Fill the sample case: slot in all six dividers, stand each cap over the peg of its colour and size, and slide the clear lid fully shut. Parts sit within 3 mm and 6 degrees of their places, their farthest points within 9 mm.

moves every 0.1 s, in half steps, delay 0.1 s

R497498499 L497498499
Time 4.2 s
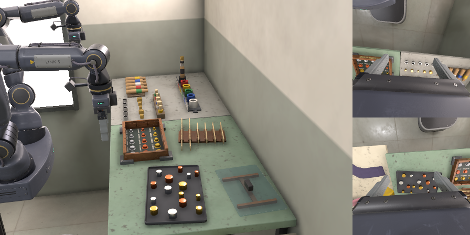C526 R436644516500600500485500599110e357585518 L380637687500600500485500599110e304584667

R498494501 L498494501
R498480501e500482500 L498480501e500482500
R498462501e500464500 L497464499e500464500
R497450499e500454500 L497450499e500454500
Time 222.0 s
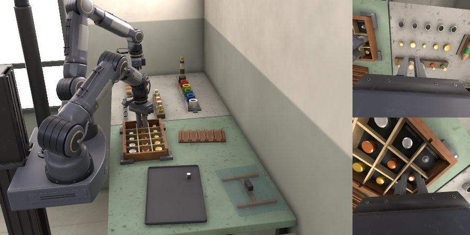C526 R452712652500600500421500562022e435614586 L445674703500600500488500599014e396574657

R499494498
R497480499
R497464499
R497442499
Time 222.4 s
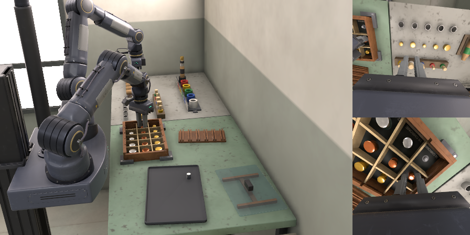C526 R451709652500600500421500562022e435613586 L445674703500600500488500599014e396574657

R500430494
R510434477
R520450453
R537470423
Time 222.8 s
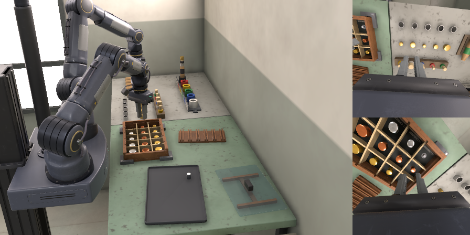C526 R453696650500600500421500562022e434605582 L445674703500600500488500599014e396574657

R546484404
R550496397
R550500392
R552502392
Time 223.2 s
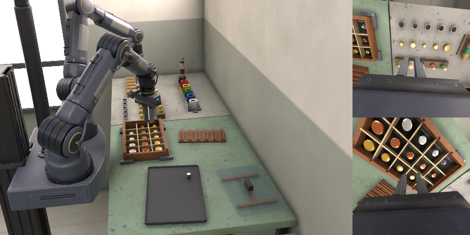C526 R464694628500600500421500562022e441592566 L445674703500600500488500599014e396574657

R553500393
R552502392
R549502395
R550502392
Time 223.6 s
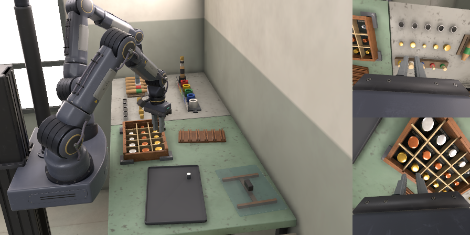C526 R475695606500600500421500562022e447586551 L445674703500600500488500599014e396574657

R551500394
R552500396
R553502393
R551502394
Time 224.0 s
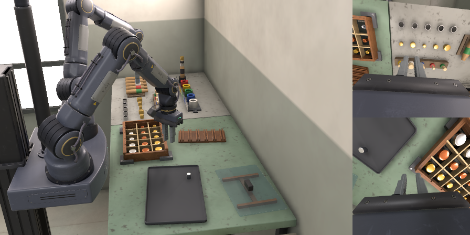C526 R486695584500600500421500562022e451583537 L445674703500600500488500599014e396574657

R549504395
R551512394
R547522400
R539534418
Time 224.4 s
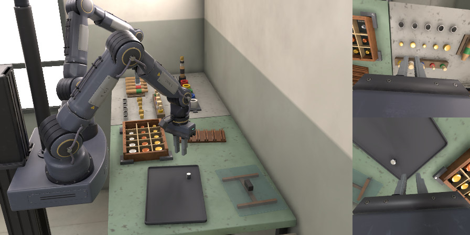C526 R495697565500600500421500562022e454583527 L445674703500600500488500599014e396574657

R529542437
R517540466
R505532485
R500516496
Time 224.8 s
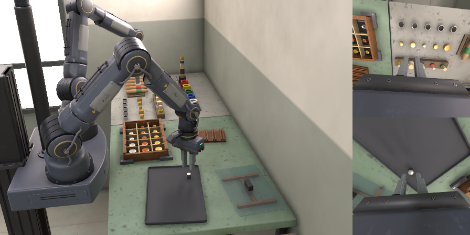C526 R501706554500600500421500562022e460588522 L445674703500600500488500599014e396574657

R497506497
hold
hold
R499512498500500500505
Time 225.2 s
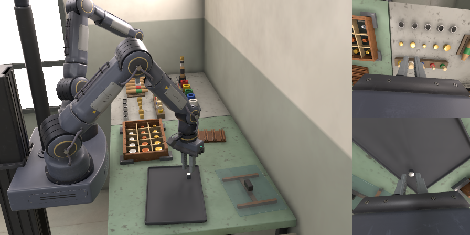C526 R500707554500600500421500562022e461589522 L445674703500600500488500599014e396574657

R499524498
R497528499
R497524499
R497514499
